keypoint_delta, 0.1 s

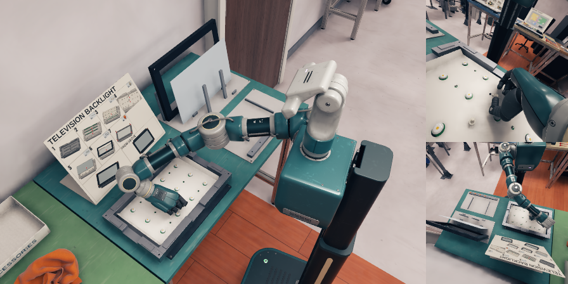R -143 1178 717, 20 95 23, 91 -9 -41, 11, tips 18 29 106, 18 66 107, 6 44 74, -10 40 66, -21 39 60. Base. Camera 1205, -1 76 65, 100 1 0

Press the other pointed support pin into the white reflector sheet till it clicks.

R500511499504499499496500503t500500500i500500500m500500500r500500500l500500500 B500500500
